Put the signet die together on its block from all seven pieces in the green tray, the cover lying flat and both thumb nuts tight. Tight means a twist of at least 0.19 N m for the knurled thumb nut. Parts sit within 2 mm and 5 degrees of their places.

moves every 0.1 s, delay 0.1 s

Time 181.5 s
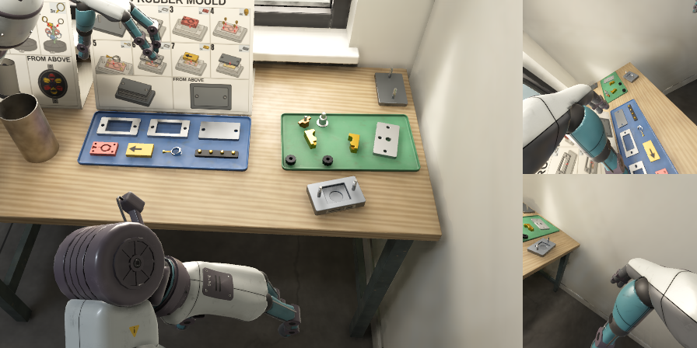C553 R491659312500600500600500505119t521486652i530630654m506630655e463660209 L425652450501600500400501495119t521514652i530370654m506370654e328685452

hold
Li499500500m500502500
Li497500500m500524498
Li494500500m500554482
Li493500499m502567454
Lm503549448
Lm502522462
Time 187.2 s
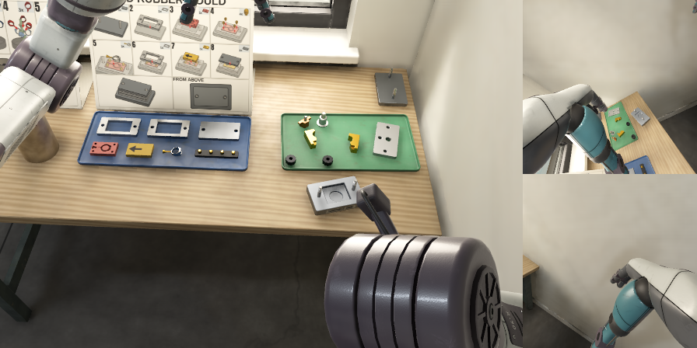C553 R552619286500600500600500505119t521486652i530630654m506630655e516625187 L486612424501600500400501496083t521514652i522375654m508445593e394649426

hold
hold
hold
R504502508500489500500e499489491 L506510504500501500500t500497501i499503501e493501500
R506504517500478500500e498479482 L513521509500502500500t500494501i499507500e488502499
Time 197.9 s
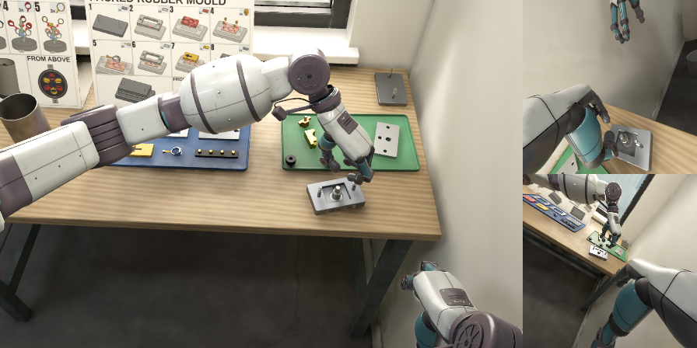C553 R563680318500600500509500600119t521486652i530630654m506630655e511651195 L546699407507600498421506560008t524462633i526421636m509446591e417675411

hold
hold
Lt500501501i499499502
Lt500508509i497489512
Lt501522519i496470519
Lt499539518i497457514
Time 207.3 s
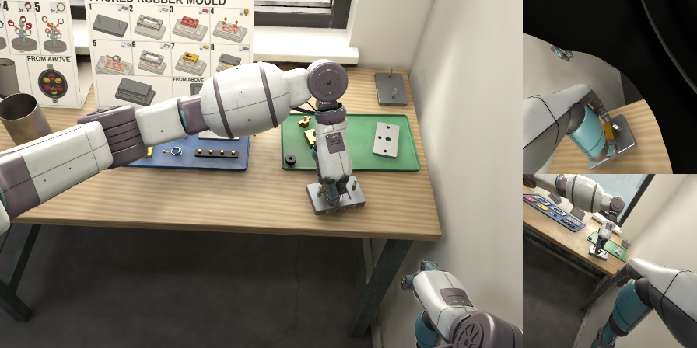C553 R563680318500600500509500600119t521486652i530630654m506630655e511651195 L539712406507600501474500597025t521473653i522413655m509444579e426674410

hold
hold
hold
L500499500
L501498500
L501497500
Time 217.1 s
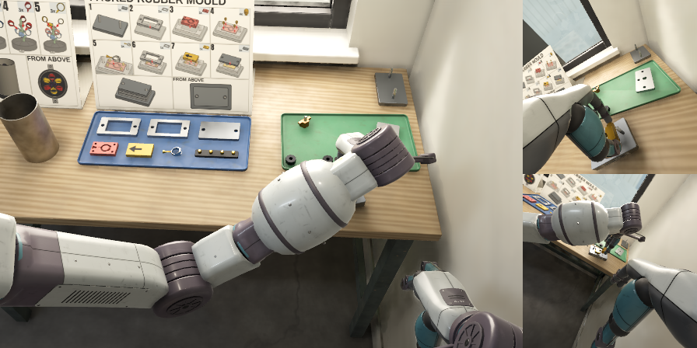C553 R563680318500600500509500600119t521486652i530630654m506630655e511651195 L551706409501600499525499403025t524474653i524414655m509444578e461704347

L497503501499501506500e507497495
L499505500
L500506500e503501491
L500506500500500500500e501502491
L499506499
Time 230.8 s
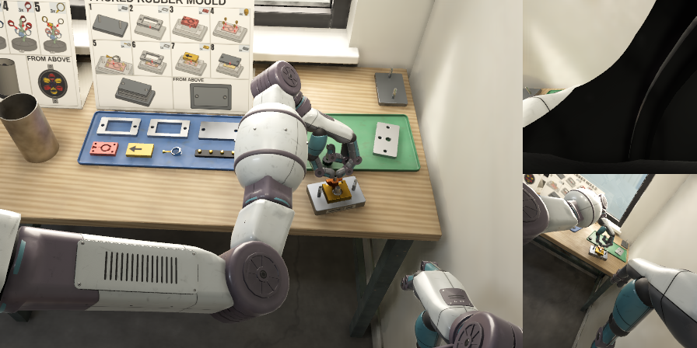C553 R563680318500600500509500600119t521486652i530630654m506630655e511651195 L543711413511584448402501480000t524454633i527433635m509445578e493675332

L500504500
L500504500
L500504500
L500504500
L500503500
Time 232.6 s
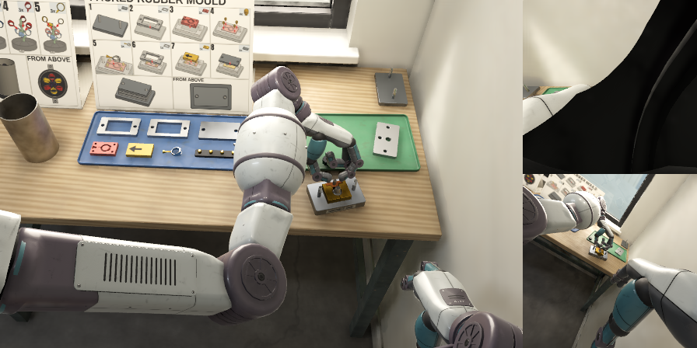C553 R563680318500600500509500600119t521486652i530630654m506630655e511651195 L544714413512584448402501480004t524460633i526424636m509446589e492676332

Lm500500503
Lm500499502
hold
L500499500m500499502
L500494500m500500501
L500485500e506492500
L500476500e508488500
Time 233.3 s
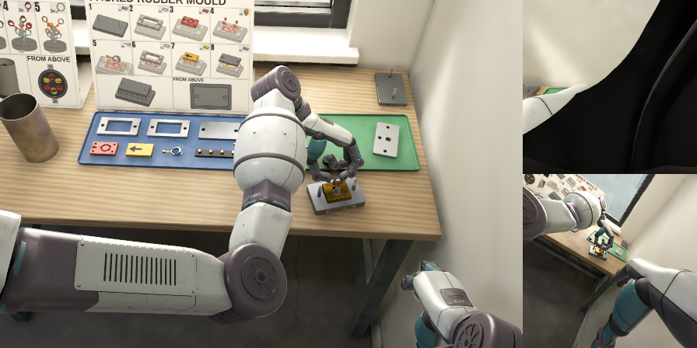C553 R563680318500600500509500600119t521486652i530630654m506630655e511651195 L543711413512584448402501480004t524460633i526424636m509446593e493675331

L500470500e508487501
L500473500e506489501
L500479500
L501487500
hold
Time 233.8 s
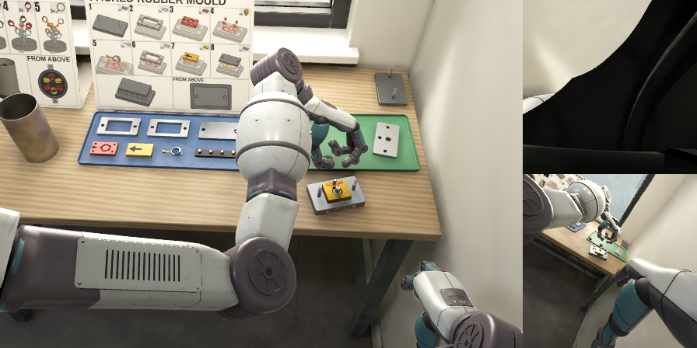C553 R563680318500600500509500600119t521486652i530630654m506630655e511651195 L543699413512585448402501480004t524460633i526424636m509446593e496670332

L500499500
hold
hold
Lt500501501i499498502
Lt501509510i498487512
Lt501527519i496468519
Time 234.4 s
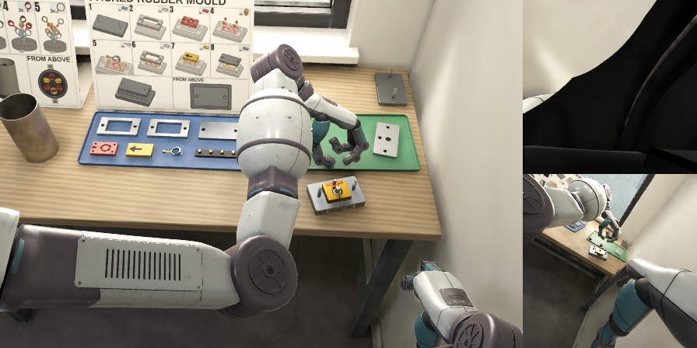C553 R563680318500600500509500600119t521486652i530630654m506630655e511651195 L543699413512584448402501480008t524462636i525421640m509446593e496670332

Lt499540519i496455515
Lt498543509i498462505
Lt499527501
Lt498513498i500493498
Lt499505498
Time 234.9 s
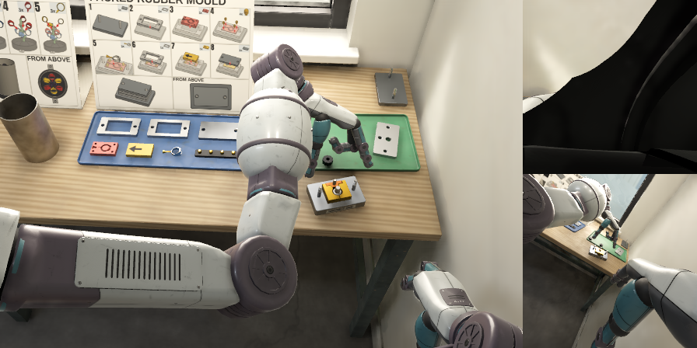C553 R563680318500600500509500600119t521486652i530630654m506630655e511651195 L544699413512584448402501480081t523511653i522373654m509446593e496670332

hold
hold
hold
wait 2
L500499502500499501500
L500497507501498501500e497504504
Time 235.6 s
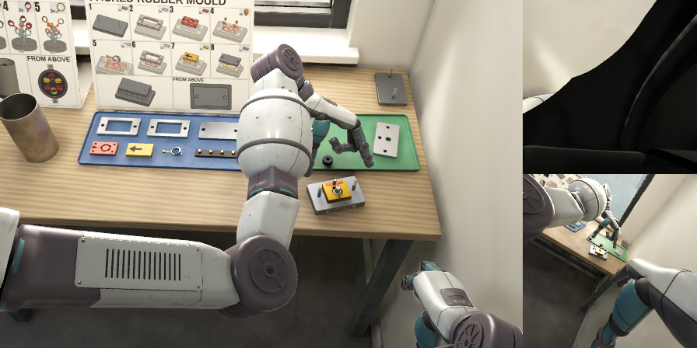C553 R563680318500600500509500600119t521486652i530630654m506630655e511651195 L543699413512584448402501480085t522514652i522371653m509446593e496670332

L501494514502496502500e493509509
L501492520503493504500e489514514
L503490524504491505500e485518517
L506488526505489505500e480522521
L508487526506488505500e477524524
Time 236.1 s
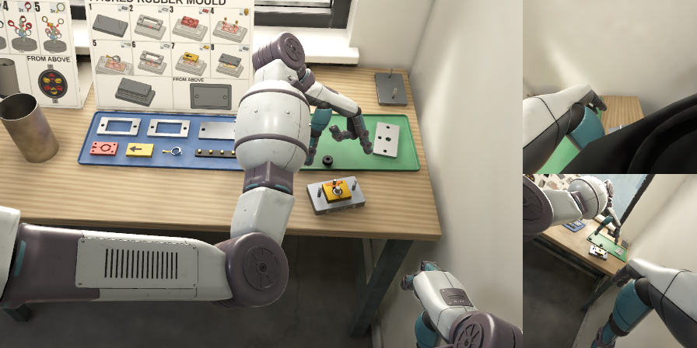C553 R563680318500600500509500600119t521486652i530630654m506630655e511651195 L544695422511588453405496470085t522514651i522371653m509446593e490677340

L511488523506488505500e474524526
L514491518506488505500e471525526
L517495511505489504500e469524526
L518500505504490504500e468523525
L518505500503491503500e469521523
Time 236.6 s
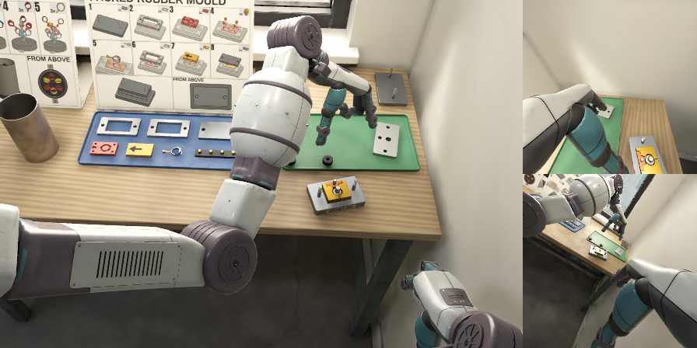C553 R563680318500600500509500600119t521486652i530630654m506630655e511651195 L552690432509593465414489449085t522514651i522371653m509446593e475688354

L516509496503492502500e470518520
L514513493502494502500e473515517
L511513492501495502500e478512514
L508512492e483509510
L505507495500498500500e489506506
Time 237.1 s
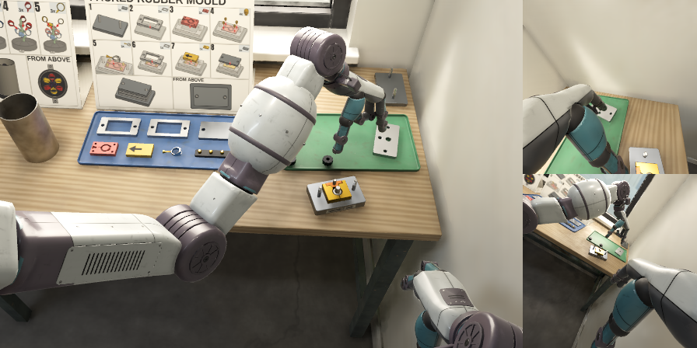C553 R563681318500600500509500600119t521486652i530630654m506630655e511652195 L558695430507595469421486441085t522514651i522371653m509446593e463695362

L503503497e495502502
hold
L500500500
hold
hold
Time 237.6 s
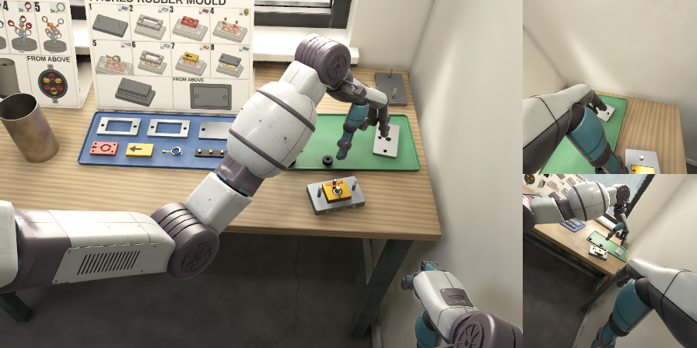C553 R563680318500600500509500600119t521486652i530630654m506630655e511651195 L559697429508595469421487440085t522514651i522371653m509446593e462696363

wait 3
L501500500
L503498500500499500500
L507495499501498501500e500497506
L512493497501497502500e499494511
L516491497501496502500e499491515
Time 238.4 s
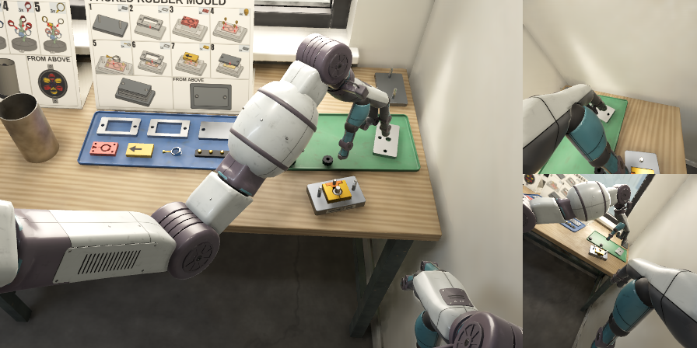C553 R563680318500600500509500600119t521486652i530630654m506630655e511651195 L561695429507595470422486439085t522514651i522371653m509446593e462694365

L520490496502495502500e500489516
L521490496503493503500e500488519
L523492496503492503500e499486521
L522494498504491503500e498484523
L520498500504489503500e496482524
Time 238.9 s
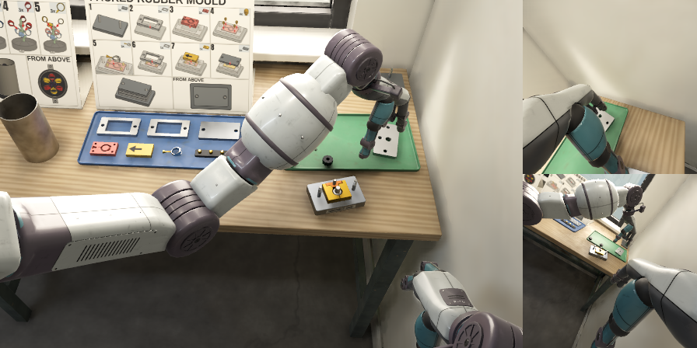C553 R563680318500600500509500600119t521486652i530630654m506630655e511651195 L572691427505597475431485429085t522514651i522371653m509446593e462687376

L517503502505488503500e495482525
L514507505505487503500e494482525
L510511509506487502500e493482525
L506513513506487502500e492482524
L502514517507487502500e492482523
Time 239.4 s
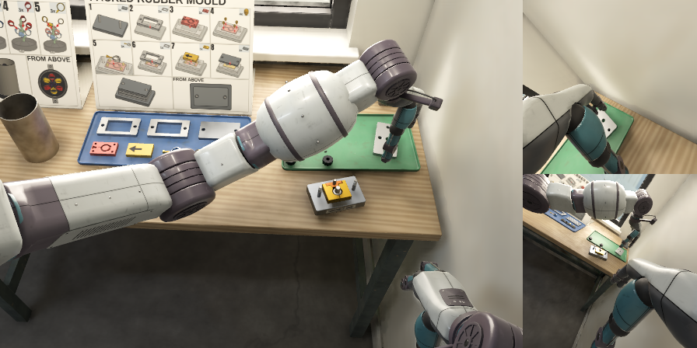C553 R563680318500600500509500600119t521486652i530630654m506630655e511651195 L580695431503599486451489413085t522514651i522371653m509446593e459677388

L498516520507487501500e492483521
L495516521506488501500e491485519
L493515521506489500500e492486517
L493514520505491500500e493489514
L493510518505492500500e494490511
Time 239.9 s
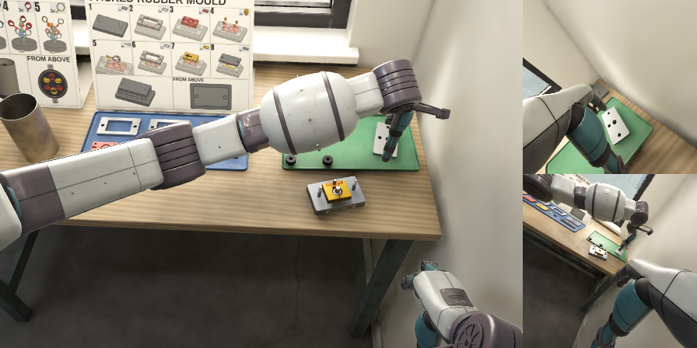C553 R563681318500600500509500600119t521486652i530630654m506630655e511651195 L578702440502600497469497405085t522514651i522371653m509446593e455669397

L494507513503494500500e496493508
L496505508502497500500e497496505
L498502503501499500500
L499500501
hold
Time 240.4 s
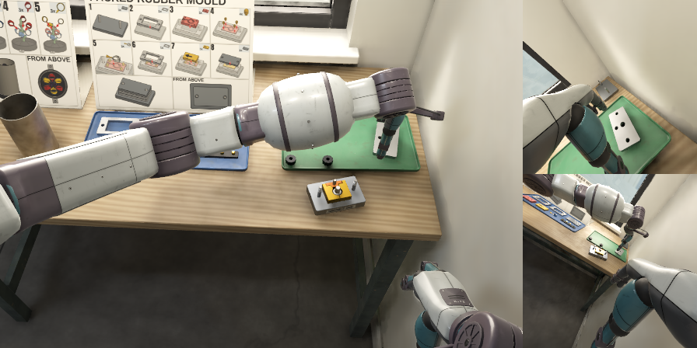C553 R563680318500600500509500600119t521486652i530630654m506630655e511651195 L576705445502600501476501403085t522514651i522371653m509446593e454667400

hold
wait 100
L507504506t499499501i500501500
L513509513t499500501i500499500
L514515514
L512518511
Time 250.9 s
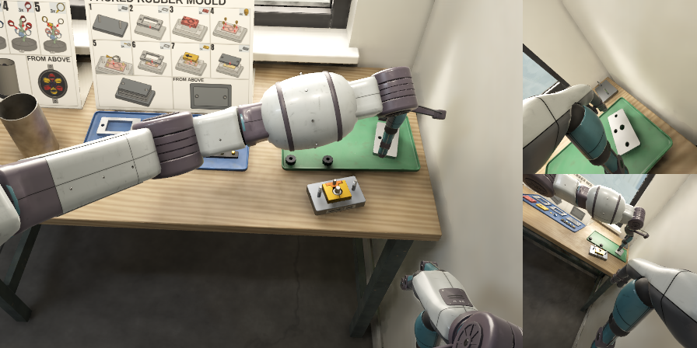C553 R563680318500600500509500600119t521486652i530630654m506630655e511651195 L579708450502600501476501403084t521514652i522373654m509446593e459666397

L507520506
L502519503
L500518500
L500515500
L500509500
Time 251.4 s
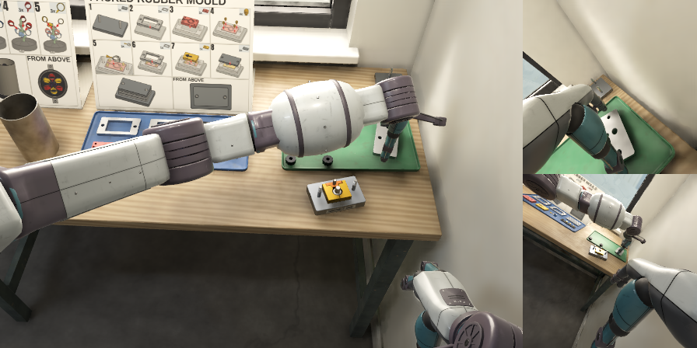C553 R563680318500600500509500600119t521486652i530630654m506630655e511651195 L581717451502600501476501403084t521513652i522373653m509446593e461667394

L500504500
hold
Lt501495502i500502501
Lt501491502i500505501
Lt501488501i500509501
Lt501488501i500510501
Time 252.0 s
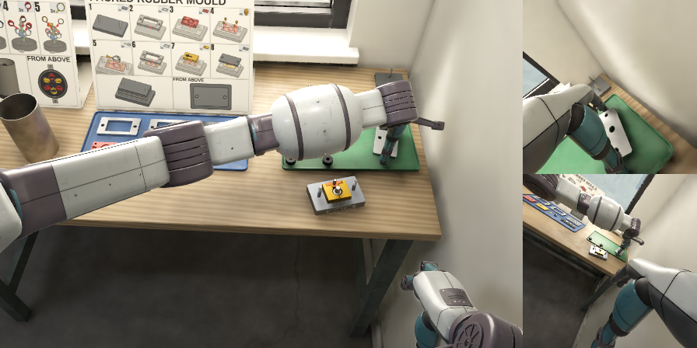C553 R563680318500600500509500600119t521486652i530630654m506630655e511651195 L581718451502600500476501403076t521508653i522377654m509446593e461667394

Lt500488500i499500500
Lt500489503i500509502m500500499
Lt500479503i501522503m500501496
Lt501471503i502534502
Li502531502m500500496
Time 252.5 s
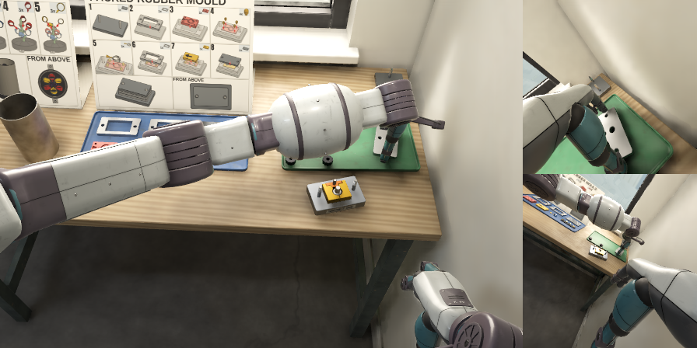C553 R563680318500600500509500600119t521486652i530630654m506630655e511651195 L581718451502600500476501403071t522505653i521380655m509446591e461667394

Lt500469502m500500496
Lm500500496
Lm500500496
hold
Lm500500496
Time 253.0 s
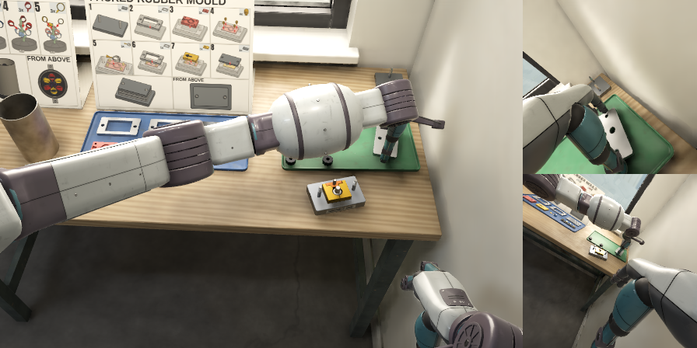C553 R563680318500600500509500600119t521486652i530630654m506630655e511651195 L581718451502600500476501403071t521505654i521381655m509446584e461667394

hold
Lm500500496
hold
L500501500m500499498
L500491500
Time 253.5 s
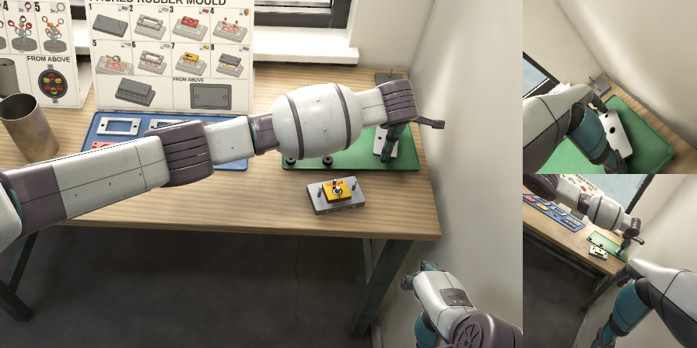C553 R563680318500600500509500600119t521486652i530630654m506630655e511651195 L581718451502600500476501403071t521505654i521381655m509446580e461667394

L499478499
L496463496501503500500
L491457489500508500500e481494519
L481467477500517500500e462501527
L471482467500525500500e447506531
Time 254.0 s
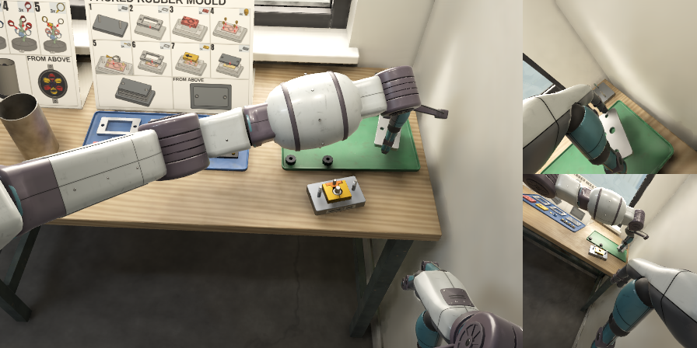C553 R563680318500600500509500600119t521486652i530630654m506630655e511652195 L579703448502600501469502405071t521505654i521381655m509445579e453666401

L466494460499529501500
L465496459498530501500
L466498458498530501500
L466498458499530501500
L466498458498530501500
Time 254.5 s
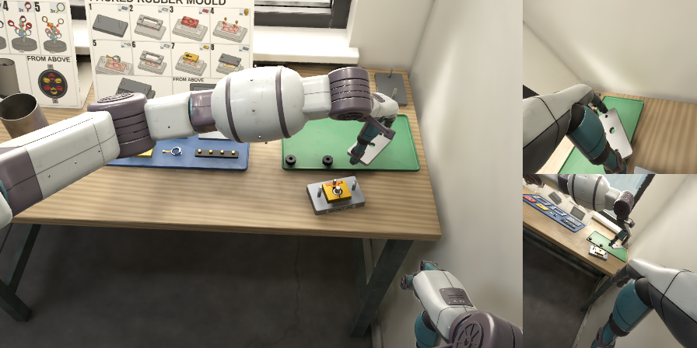C553 R563680318500600500509500600119t521486652i530630654m506630655e511651195 L562700428502600502426503432071t521505654i522381655m509445579e424666415

L466498460498530501500e455476523
L470498465498526500500
L475500471498522500500
L483504479498515501500
L490506488498509501500
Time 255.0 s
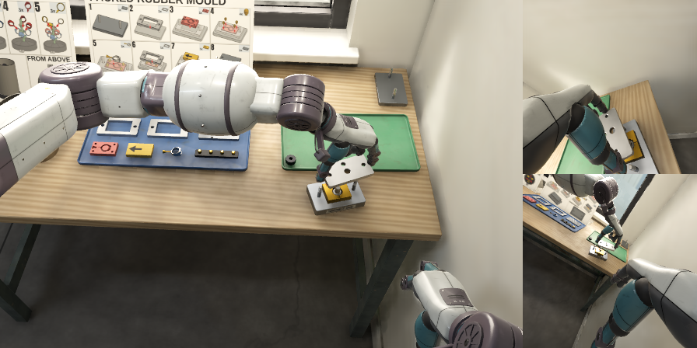C553 R563680318500600500509500600119t521486652i530630654m506630655e511651195 L546701409503600502404503473071t521505654i522381655m509445579e406655423

L496505495
hold
L500499500499501500500
hold
hold
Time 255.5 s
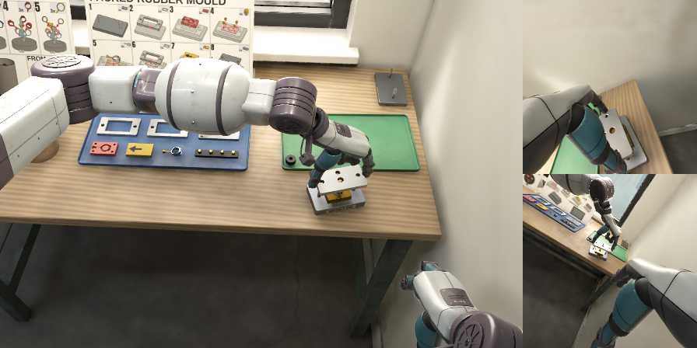C553 R563680318500600500509500600119t521486652i530630654m506630655e511652195 L545702408502600500403502477071t521505654i522381655m509445579e405655424

hold
L499503500499499500500
L498505500498499500500
L499505500
L500504500
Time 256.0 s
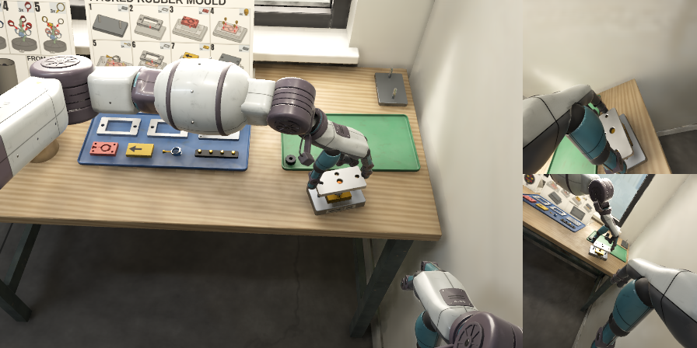C553 R563680318500600500509500600119t521486652i530630654m506630655e511652195 L545704407502600498403502476071t521505654i522381655m509445579e404655424

L500504499
L499504500
L500505500
L500505500t502469502m500499500
L500505500
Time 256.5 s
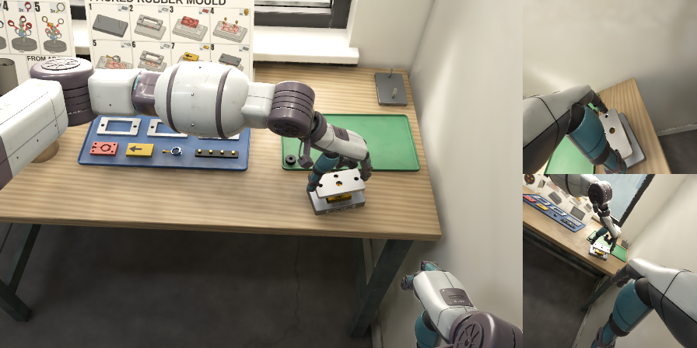C553 R563680318500600500509500600119t521486652i530630654m506630655e511652195 L545706407502600498403502476071t521505654i521381655m509445579e404657423

L500505500
L500506500
L500506500
L500505500
L500504500
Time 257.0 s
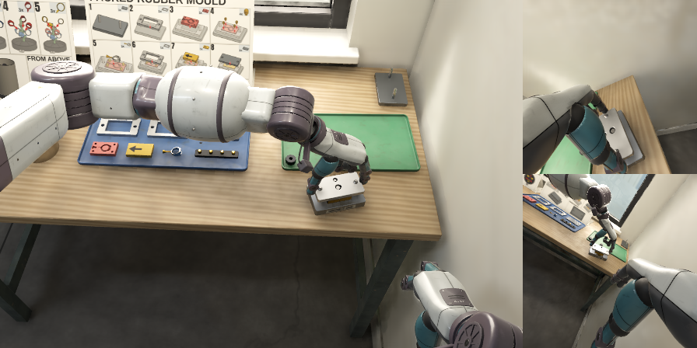C553 R563680318500600500509500600119t521486652i530630654m506630655e511652195 L545709408502600498403502476072t521505654i521381655m509444579e404658422

L500504499
L500503499
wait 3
Lt501485502i501515502
Lt500501500i500501500
Li500499500
hold
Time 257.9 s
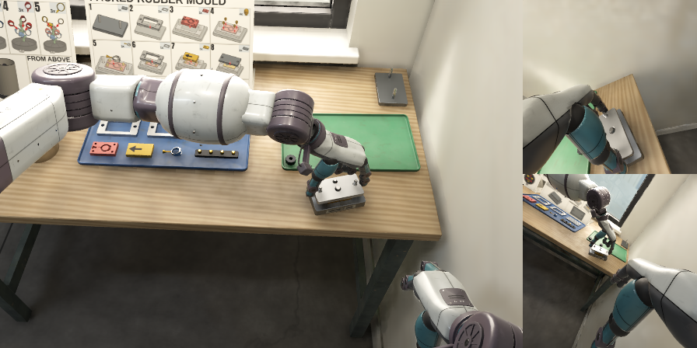C553 R563680318500600500509500600119t521486652i530630654m506630655e511652195 L545710407502600498403502476075t521507653i521379655m509444579e404659422

L499499500t500500501i500500501
Lt500501500i500500501
Lt501504499i501496499m500500501
Lt501505499i501492498m500501506
Lt501505499i501490497m500502509
Li500491497m500502509
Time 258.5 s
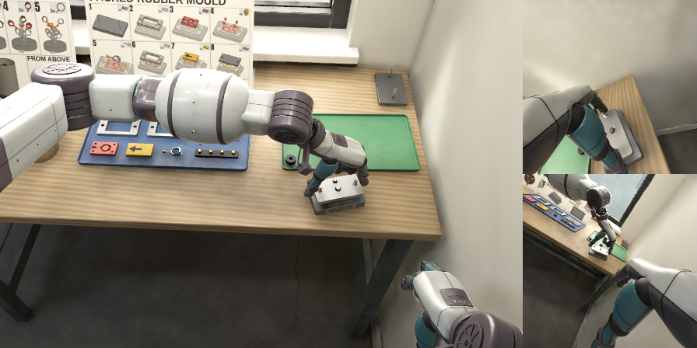C553 R563680318500600500509500600119t521486652i530630654m506630655e511652195 L544710407502600498403502476081t521511653i522375654m509445582e404658422

Li500497499m500500507
Lm500499505
hold
Lm500500502
hold
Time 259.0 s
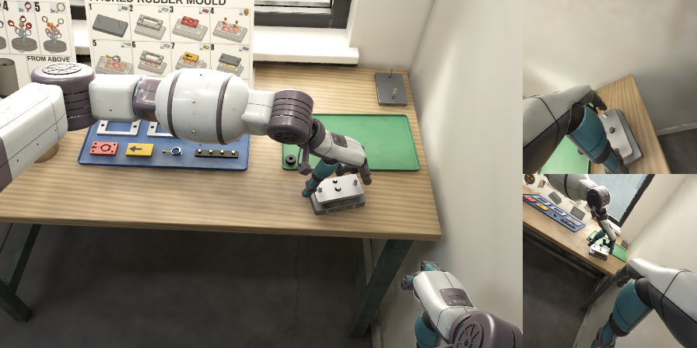C553 R563680318500600500509500600119t521486652i530630654m506630655e511652195 L544710407502600498403502476085t522513652i522370653m509446593e404658422

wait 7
L500495500
L500488500
L501481500
L501478500
L500480500
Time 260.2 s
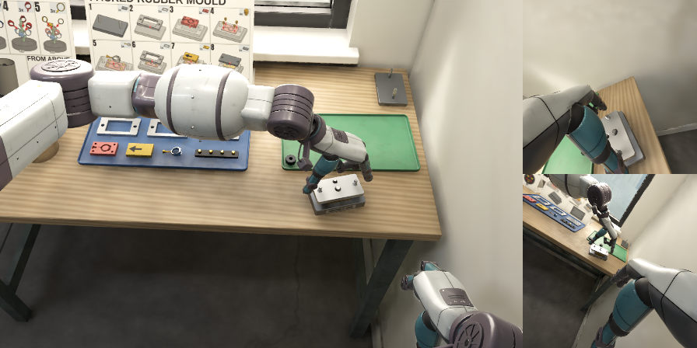C553 R563680318500600500509500600119t521486652i530630654m506630655e511652195 L545705407503600498403502476085t522513652i522370653m509446593e404656423

L500484500
L500491500
L500496500
hold
hold
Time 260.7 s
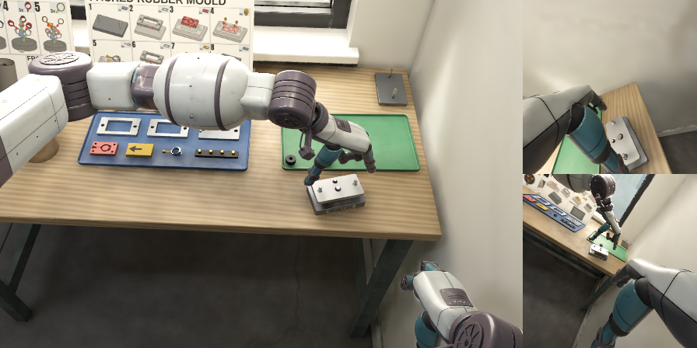C553 R563680318500600500509500600119t521486652i530630654m506630655e511652195 L544699407502600498403502476085t522513652i522370653m509446593e404654424

Lm500500501
Li503500500m499499514
Li507500501m498485539
Li508499501m499449557
Li508497500m501434547
Lm502446522
Li503499500m502471502
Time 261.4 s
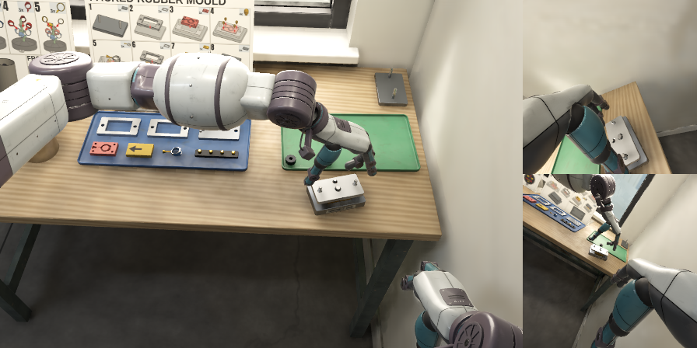C553 R563680318500600500509500600119t521486652i530630654m506630655e511652195 L544699407502600498403502476115t522513652i532371654m508385656e404654424

Lm501485499
hold
Lm500495500
hold
L495501505t499492501i500503501m500503500
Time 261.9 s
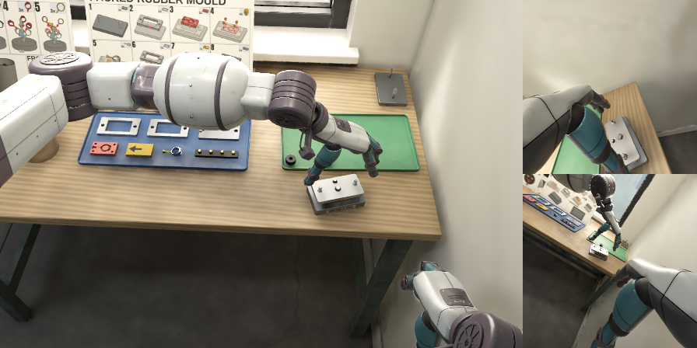C553 R563680318500600500509500600119t521486652i530630654m506630655e511652195 L544699407502600498403502476119t522513652i533370654m509370655e404654424

L487503513500503501500t499489501i500507501m500507500
L481504520500504501500t499487501i500510501m500510500
L479504522500505500500t500489500i500510500m500511500e478462513
L479505521500504500500t500489500i500510500m500511500e480456513
L481504520500504500500t500489500i500510500m500511500e482469508
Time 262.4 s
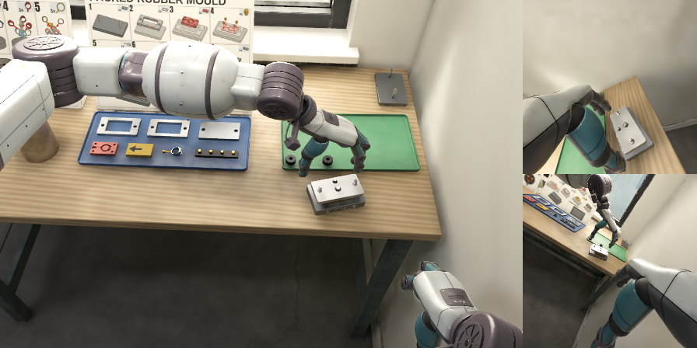C553 R563680318500600500509500600119t521486652i530630654m506630655e511652195 L535701416502600498402501483092t521496653i533384655m509383655e395639429

L480505520500505501500t500489500i500511500m500511500e479500500
L478506523500506501500t500488500i500510500m500511500e476522494
L479507522500504501500t500489500i500510500m500511500
L484504517501503500500t500491500i500510500m500511500
L485505515501503501500t500492500i500511500m500511500
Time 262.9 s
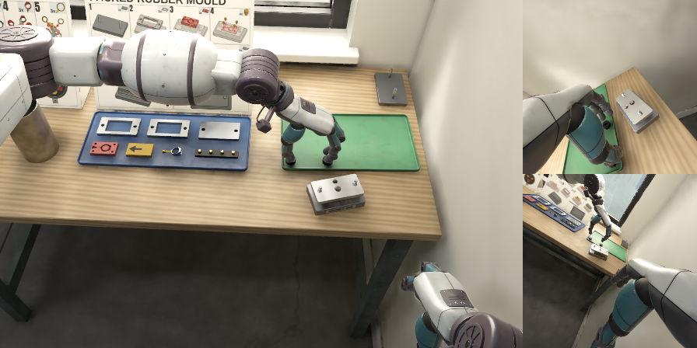C553 R563680318500600500509500600119t521486652i530630654m506630655e511651195 L526704426501600499401501490062t521481653i533398655m509399655e385644428

L482508517501504501500t500492500i500511500m500511500
L484511516500504501500t500492500i500511500m500511500
L489513512t500498499i500503499m500503499
L496509506500501500500t500502500i500502500m500501500
Lt500501500i500502500m500502500
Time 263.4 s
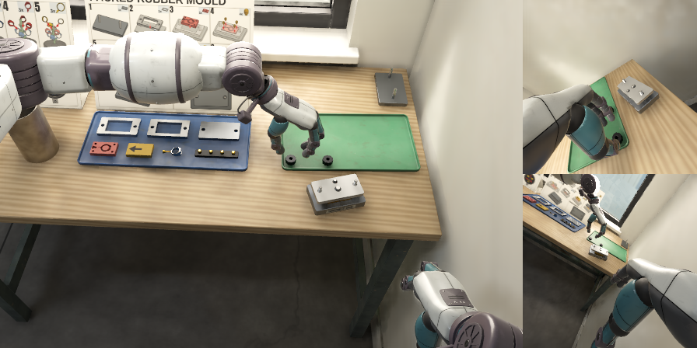C553 R563680318500600500509500600119t521486652i530630654m506630655e511651195 L519708433500600499400500495039t521472653i533412654m509412654e380648426

L500501500t500499500i500501500m500501500
Lt501487498i500506499m500506498
Lt500498500i500502500m500501500
Lt500498500i500501500m500501500
Lt500504501m500498501
